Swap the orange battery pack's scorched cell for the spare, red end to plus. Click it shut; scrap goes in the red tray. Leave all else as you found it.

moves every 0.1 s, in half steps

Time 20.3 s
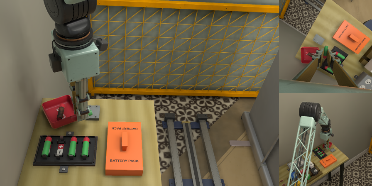C543 R470658399500600500545500411014e525489337

R485498474500578500500
R485498474500578500500
R484498476500578500500
R484500476498578499500
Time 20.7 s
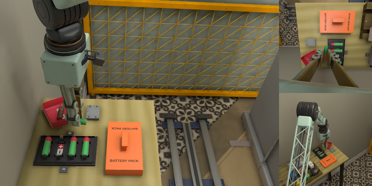C543 R466657393500600500482500402014e523488334

R483498473499578502500
R483500473499576502500
R485500474500578500500
R486502477498578499500
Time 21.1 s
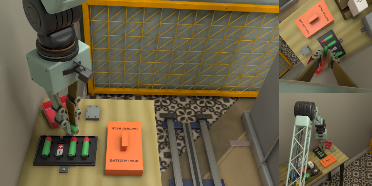C543 R463657388500600500437500422014e521487330

R485504474498578499500
R485504474498578499500
R484506471500574500500
R482508471499566502500
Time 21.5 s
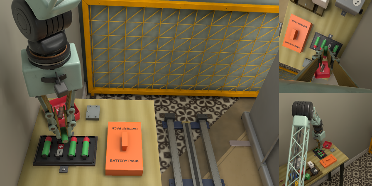C543 R460658382501600500403500475014e518487328

R485512474499544502500
R488512482500522500500
R495510491
hold
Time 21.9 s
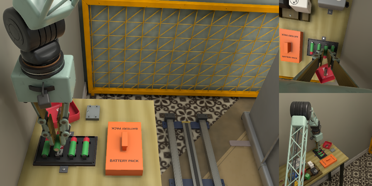C543 R457661378500600500400500496014e516488326

R500500500499500502500
hold
hold
R500508500
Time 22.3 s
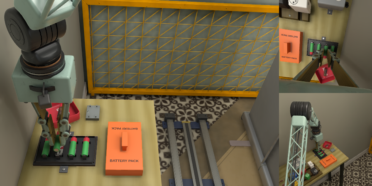C543 R457661378500600500400500496014e516488326

R500516500
R500522500
R500522500
R500522500
